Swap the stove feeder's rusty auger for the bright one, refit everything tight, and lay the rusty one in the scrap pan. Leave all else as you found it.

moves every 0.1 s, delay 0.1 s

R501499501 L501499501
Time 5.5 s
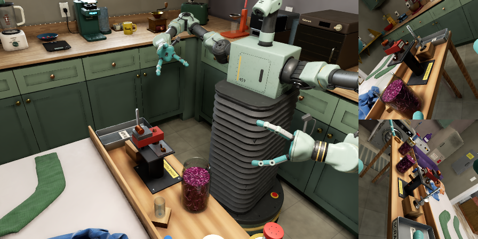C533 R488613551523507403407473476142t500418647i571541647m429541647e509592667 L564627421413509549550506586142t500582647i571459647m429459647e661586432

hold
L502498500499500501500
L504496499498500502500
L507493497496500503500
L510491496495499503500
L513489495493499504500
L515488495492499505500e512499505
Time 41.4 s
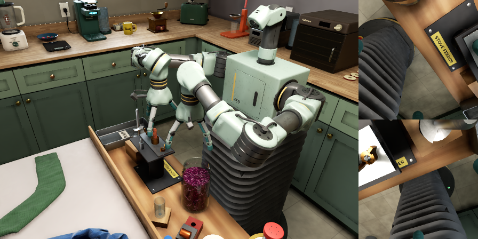C533 R481641465500600500537500593142t500414645i571541647m429541647e459600529 L507641437500600500412500453142t500580647i571459647m429459647e546603383

R504499513t500504502 L488499505
R501499513 L487499501t500502500
R497498512t500505502 L488499497t500503499e496501504
R493498511 L490499493t500504499e498501502
R490498508t500505501 L493499490t500505498e502501498
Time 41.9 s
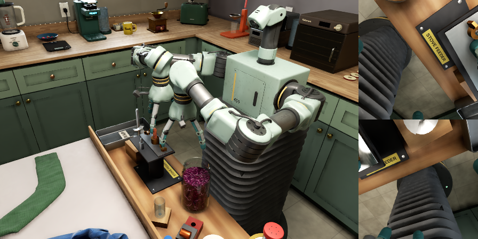C533 R481641470500600500536500593142t500416646i571541647m429541647e459601533 L501641438500600500412500453142t500578648i571459647m429459647e542602386

R488499505t500504501 L496499488t500505498e505500495
R487499501 L501499487t500504498
R487499498 L504499487t500504498
R488499494t500499500 L508499488
R491499491 L511499490
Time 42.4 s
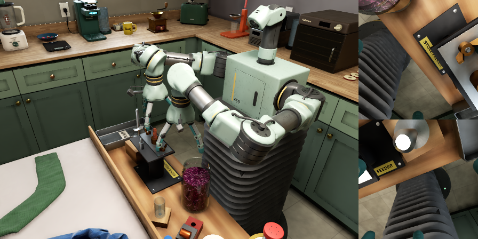C533 R475641472500600500536500593142t500422648i571541647m429541647e459600537 L500641433500600500411500454142t500583646i571459647m429459647e545602384

R495499488t500497499 L514499493
R499498487t500496499 L516499495
R503499487t500495498 L516499500t500498501
R507499488t500495498 L514499504
R511499490 L512499508t500496502
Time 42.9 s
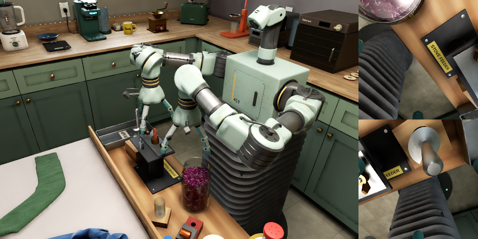C533 R474641466500600500537500593142t500419647i571541647m429541647e459599532 L506641431500600500411500454142t500586645i571459647m429459647e549603380

R513499492 L509499511t500495502
R515499496t500497499 L505498513
R516499500 L501498514t500495502
R515498504 L497498514
R514498507 L494498513
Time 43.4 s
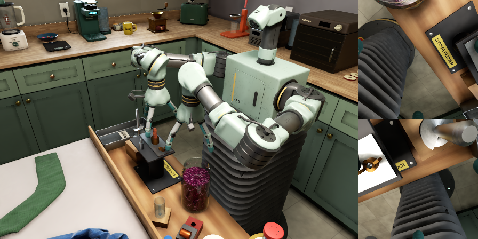C533 R479641464500600500537500593142t500415646i571541647m429541647e459600529 L507641436500600500412500453142t500581647i571459647m429459647e546603382

R511499510t500501500 L491498510
R507499513t500502501 L488499507
R502499514t500503501 L487499503t500501500
R499498513 L487499499t500502499
R495498512t500504502 L489499495t500503499
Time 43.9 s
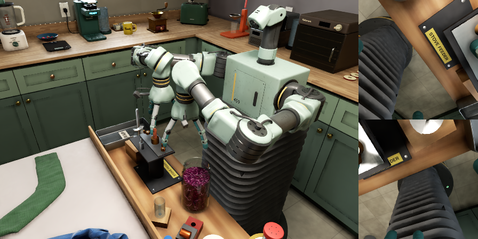C533 R482641468500600500536500593142t500415645i571541647m429541647e459600531 L503641439500600500412500453142t500578648i571459647m429459647e543602385

R492498510t500504502 L491499492t500504498
R489499507 L495499489t500505498
R487499504t500504501 L498499487t500505498
R487499500 L502499486
R487499496t500501500 L506499487t500504499
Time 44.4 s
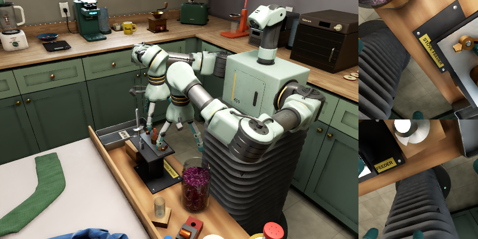C533 R477641472500600500536500593142t500420647i571541647m429541647e459600537 L499641435500600500411500454142t500581647i571459647m429459647e544601385

R489499492t500498500 L510500488t500504499
R493498489t500497499 L512500491t500502499e508505492
R497498487t500496499 L514499494e507506493
R501499486 L515499498
R505499487t500496498 L515498502t500498501
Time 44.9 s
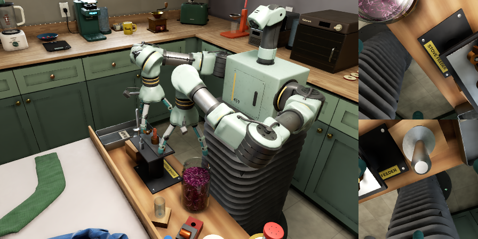C533 R473641467500600500536500593142t500420648i571541647m429541647e459599534 L504641431500600500411500454142t500586645i571459647m429459647e548603380

R509499489 L514499505
R512499491t500497499 L511499509t500498502
R514499494t500496499e501505487 L508499512t500498501
R515499497t500497499 L503498514
R515499501 L500498514
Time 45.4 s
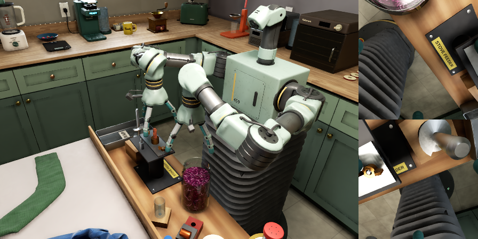C533 R477641463500600500537500593142t500416646i571541647m429541647e459600529 L508641434500600500412500453142t500582647i571459647m429459647e547603381

R514499505 L496499513
R512499509t500501501 L493499512
R509498512t500502501 L490499509
R505498513 L488499506
R502499512 L489499501
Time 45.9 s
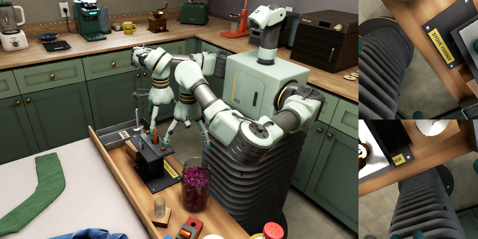C533 R482641467500600500536500593142t500418647i571541647m429541647e459600531 L504641439500600500412500453142t500582647i571459647m429459647e543603385

R499499510 L491499498
R498499507 L494499496
R497498504 L497499497
hold
hold
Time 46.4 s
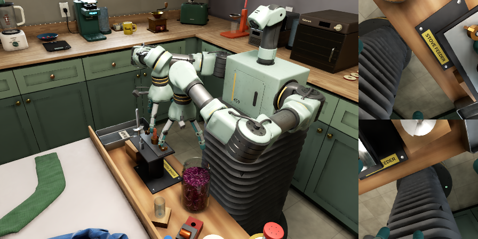C533 R481641470500600500536500593142t500418647i571541647m429541647e459601534 L501641438500600500412500453142t500582647i571459647m429459647e542602386

hold
R505493502t500504500i497498500m503498500 L500493503t500496500i496502500m503502500
R508487503t500512500i490494500m510494500 L498487505t500488500i490506500m510506500
R509480502499497501500i490494500m510494500 L498479505499503501500
R507479499498493502500t500509499i491495499m509495499 L499477501498507502500t500491499i491505499m509505499
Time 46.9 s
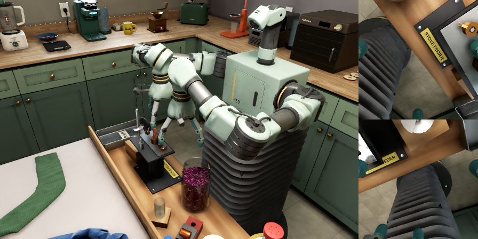C533 R482637471500600500536500593127t500428647i562536647m438536647e459598534 L500637439500600500411500454128t500572647i562464647m438464647e542599387

R506484494496488504500t500506499i491495499m509495499 L501481496497512503500t500494499i491505499m508505499
R506492491495483506500t500506500i490495500m510495500 L502488492497517504500t500494500i491505500m509506500
R506497489494480507500t500506500i489494500m511494500 L502494490497519505500t500494500i490506500m510506500
R506499488494479507500t500507500i489494500m511494500 L502495489496520506500t500494500i490506500m510506500
R506499488494480507500t500507500i490494500m510494500 L503496490496521506500t500493500i490506500m510506500e510498491
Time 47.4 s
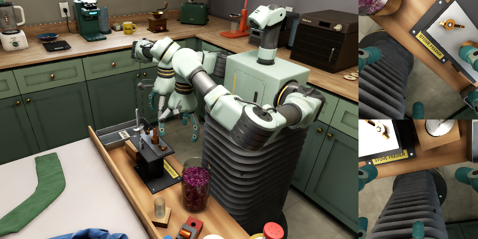C533 R484633467492599491510510599099t500438647i548528647m452528647e460594532 L500632436493600496403492478100t500562647i549472647m451472647e545592385

R505499489493480507500t500508500i490494500m510494500 L503495490496521505500t500492500i490506500m510506500
R505499490493480507500t500508500i490494500m510494500 L502495490496520505500t500492500i490506500m510506500
R505499490494479506500t500509500i490494500m510494500e498509500 L502495490496520505500t500491500i490506500m510506500
R505499489494479506500t500509500i490494500m510494500e499508498 L501495491496520506500t500491500i489506500m510506500
R505499489494480506500t500511500i490494500m510494500 L501496491496520506500t500490500i489506500m510506500
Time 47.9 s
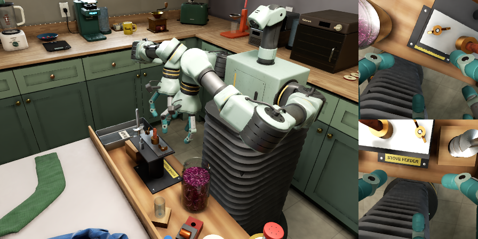C533 R486633461487597478475519595068t500451647i533519647m467519647e460596532 L500630431482598494402483512069t500549647i534481647m466480647e551591381

R503499489493480507500t500512500i490494500m510494500 L500497491496520505500t500488500i489506500m511506500
R499500490493480507500t500512500i490494500m510494500 L500498492496521505500t500488500i489506500m511506500
R493500491493480507500t500512500i490494500m510494500 L499499493496521505500t500488500i490506500m511506500
R486499492494480507500t500512500i495497500m505497500 L498499494496520506500t500488500i495503500m505503500
R476499493494480506500t500512500i496498500m504497500 L496500495496520506500t500488500i496502500m505503500
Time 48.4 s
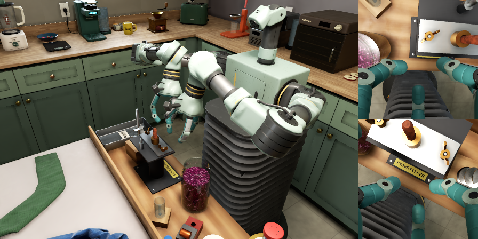C533 R484634456486592464444523580034t500469647i519511647m481511647e459599536 L499630427472596495414477545035t500531647i520489647m480488647e556591376

R468500494494482506500t500504499i498499499m502499499 L495501496496520505500t500493500i498501499m502501499
R469505496495485505500t500507497i487493495m513493495 L495502496496520505500t500493497i487507494m513508494
R475509498496489504500t500503500i499499500m501500500 L494503497496520505500t500497500i499501500m501501500
R486514499498494502500 L494503497496520506500t500494498i493504497m506504497
R494515500t500501501 L494503497496521506500t500486495i487508492m513508492
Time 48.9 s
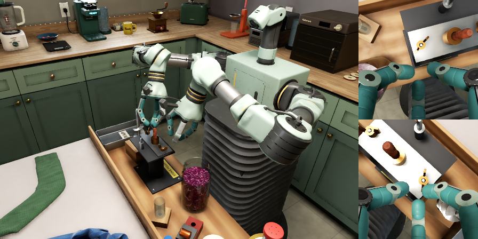C533 R472636454489589455427524564019t500478646i513508645m487508645e458604543 L496631426464593499432474569019t500521646i513492645m487493645e559593374

R500511500t500504498i494497497m506496497 L495503497496521506500t500501500i502499501m498499501
Rt500502500i501501500m499500500 L494503496496520505500t500503503i508495504m492495504
L494503497496520505500e505512495
L493504497496520505500e505513495
Ri502501501 L494508498496517505500e504516495
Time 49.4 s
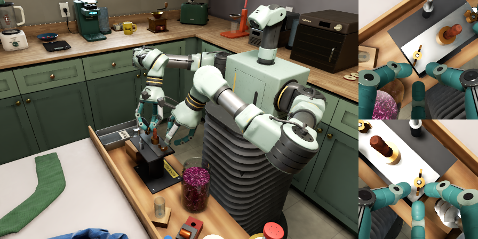C533 R471640454489588455426523563021t500480646i516509646m484509646e458607545 L492633424457590507461475589022t500520647i516491646m484491646e563597371

Rm498501501 L496513498497514504500
Rm498502501 L498515499
L500516500
Rm498502501 L501510500
L501504501500500500500
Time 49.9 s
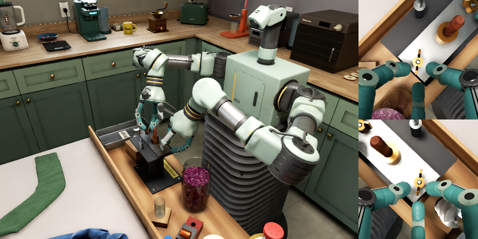C533 R471640454489588455426523563023t500480646i517510646m484509646e458607545 L490639424454588511477476594024t500520647i517490647m483490646e565603369

hold
Rm497502501 L501499501
Rm497502502
Rm496502502
hold
R501499501500502500500t500504500i496498500m503498501 L501499499500502500500t500494499i496503500m504502500
R502500501500506500500 L501499498500506500500
R502500501500507501500t500504500i496498500m504498500 L500498498500508500500t500494500i496503500m504502500
R502500500499505501500t500504500i496497500m505497500 Lt500496500i495503500m504503500
